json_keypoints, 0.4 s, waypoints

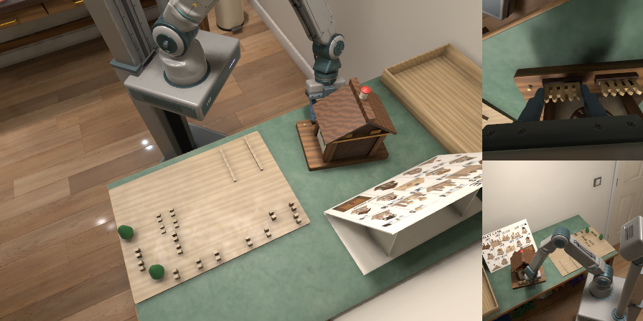R 548 17 55, 19 -34 -92, 85 52 -1, 55. Base. Camera 583 -628 841, -24 43 -87, 92 39 -6
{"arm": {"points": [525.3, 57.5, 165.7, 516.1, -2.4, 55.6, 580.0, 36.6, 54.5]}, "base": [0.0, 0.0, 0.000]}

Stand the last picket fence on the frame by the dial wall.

{"arm": {"points": [522.9, 55.3, 161.1, 518.9, -0.7, 50.2, 574.4, 33.2, 50.2]}, "base": [0.0, -0.1, 0.000]}
